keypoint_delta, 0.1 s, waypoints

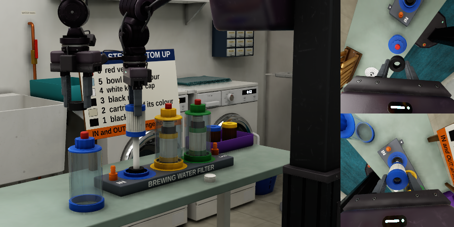R -98 224 1419, 0 100 0, -27 0 96, 55. L -220 171 1204, 0 100 0, 94 0 -34, 42. Base. Camera 1218, 0 16 99, 100 0 0

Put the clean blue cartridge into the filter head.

R501579501496499507501500489 L501500501490500503507500496 B499499500
